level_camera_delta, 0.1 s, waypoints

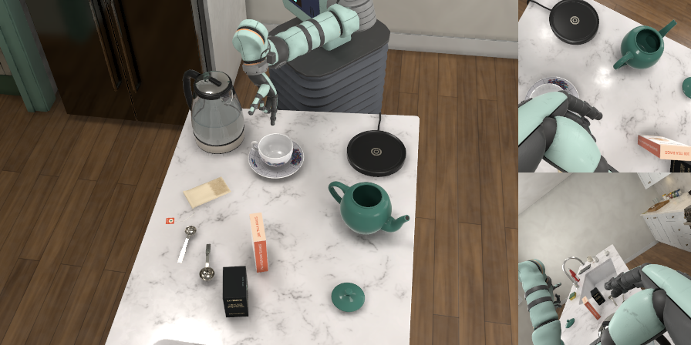R -244 1117 1728, 79 17 -59, -61 4 -80, 81, tips 13 -10 103, 18 89 104, 3 90 105. L -53 1212 1240, -22 54 -81, -52 -77 -37, 61, tips 13 11 103, 13 -89 104, 5 -37 63. Camera 1540, -4 75 65, 100 5 0

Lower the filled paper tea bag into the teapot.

R500500500 L476523493516489517501t500500500i501500500m500500500
